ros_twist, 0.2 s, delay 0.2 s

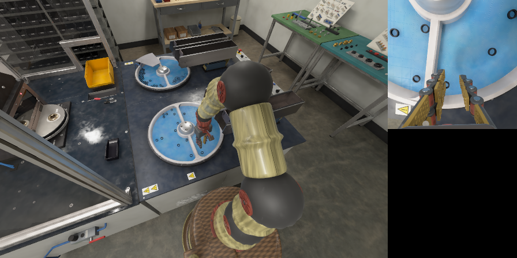R 486 -46 67, 0 0 -100, 21 -98 0, 27. Base. Camera 44 165 900, 55 -19 -81, -33 -94 0

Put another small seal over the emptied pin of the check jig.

twist: {linear: {x: 0.101, y: 0.186, z: -0.015}, angular: {x: 0.00, y: 0.00, z: 0.00}}
gripper: {position: 0.027}
cmd_vel: {linear: {x: 0.000, y: 0.000}, angular: {z: 0.00}}
